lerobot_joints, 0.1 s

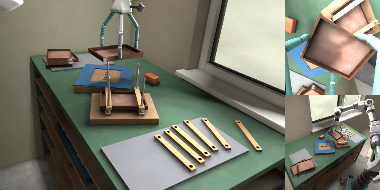R joints -25 125 19 98 -62 72 51, 496 -376 1017, 2 0 -100, -84 55 -2, 145, tips 0 -75 201, 68 40 200, -71 41 200. Torso joints 324. Base. Camera -366 -798 1290, 85 30 -44, 37 -92 8
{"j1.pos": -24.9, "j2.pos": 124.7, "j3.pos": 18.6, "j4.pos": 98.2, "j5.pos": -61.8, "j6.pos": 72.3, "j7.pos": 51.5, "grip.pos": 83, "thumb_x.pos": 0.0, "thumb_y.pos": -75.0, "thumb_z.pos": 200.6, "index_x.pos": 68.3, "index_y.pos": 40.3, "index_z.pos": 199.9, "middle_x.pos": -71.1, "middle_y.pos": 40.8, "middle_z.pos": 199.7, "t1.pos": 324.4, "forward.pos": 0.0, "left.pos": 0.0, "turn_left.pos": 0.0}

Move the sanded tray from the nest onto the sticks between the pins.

{"j1.pos": -14.4, "j2.pos": 118.1, "j3.pos": 10.3, "j4.pos": 101.3, "j5.pos": -65.4, "j6.pos": 76.1, "j7.pos": 61.1, "grip.pos": 74, "thumb_x.pos": 0.0, "thumb_y.pos": -68.0, "thumb_z.pos": 201.6, "index_x.pos": 46.5, "index_y.pos": 33.6, "index_z.pos": 202.0, "middle_x.pos": -48.3, "middle_y.pos": 32.7, "middle_z.pos": 202.7, "t1.pos": 324.4, "forward.pos": 0.1, "left.pos": 0.0, "turn_left.pos": 0.0}
